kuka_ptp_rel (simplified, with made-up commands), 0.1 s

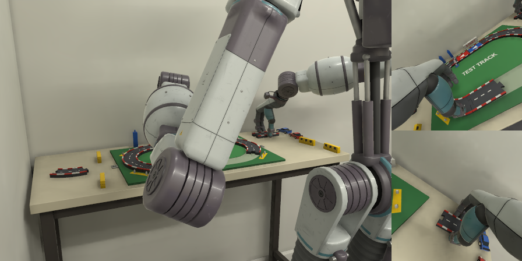R joints 58 45 -77 95 28 -54 62, 703 -189 13, 1 0 -100, 100 5 1, 49, tips 21 21 154, 30 90 155, 6 91 155. L joints -12 30 4 131 20 -73 18, 440 324 67, 3 0 -100, -100 -1 -3, 67, tips 21 -14 153, 29 -101 155, 5 -101 155. Torso joints 569. Base. Camera -653 627 418, 91 -33 -25, -34 -94 -1

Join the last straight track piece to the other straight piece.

R: PTP_REL {A1 0.19, A2 0.21, A3 0.14, A4 0.58, A5 0.21, A6 -0.47, A7 -0.04}
R: GRIP(32.9)
R: SET_thumb({thumb_x -0.1, thumb_y 3.0, thumb_z 0.1})
R: SET_index({index_x 0.0, index_y -1.7, index_z 0.0})
L: PTP_REL {A1 -0.17, A2 1.76, A3 1.84, A4 -1.77, A5 3.23, A6 1.44, A7 -1.63}
L: GRIP(67.0)
